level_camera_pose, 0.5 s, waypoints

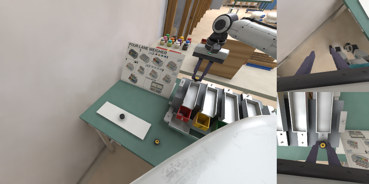R 325 368 463, 0 100 0, -80 0 59, 28. L -412 267 -11, 0 100 0, 89 0 46, 61. Base. Head -27 46. Camera 1358, 0 72 69, 100 0 0
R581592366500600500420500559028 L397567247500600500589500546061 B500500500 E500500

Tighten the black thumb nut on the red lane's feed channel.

R581593366500600500514500599022
